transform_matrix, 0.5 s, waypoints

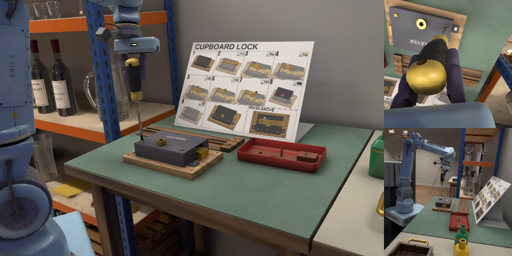R 352 164 233, -15 -21 -97, -79 61 -1, 31. Base. Camera 124 -684 375, 40 86 -32, 90 -44 -7
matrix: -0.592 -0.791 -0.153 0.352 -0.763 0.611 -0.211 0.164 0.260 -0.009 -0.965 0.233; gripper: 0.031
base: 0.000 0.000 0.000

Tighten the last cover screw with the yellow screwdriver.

matrix: -0.828 -0.516 -0.218 0.358 -0.496 0.857 -0.141 0.166 0.259 -0.008 -0.966 0.230; gripper: 0.000
